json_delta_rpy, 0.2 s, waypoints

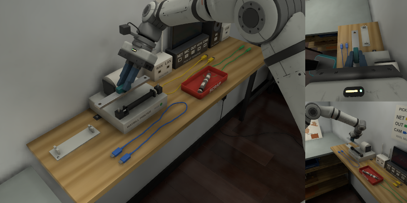R 650 207 1051, -21 63 -75, 96 29 -2, 15. Camera 26 439 1529, 68 -36 -64, -48 -88 -1

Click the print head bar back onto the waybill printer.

{"arm": {"position": {"x": 19.0, "y": -44.7, "z": -11.9}, "grip": 0.00}}
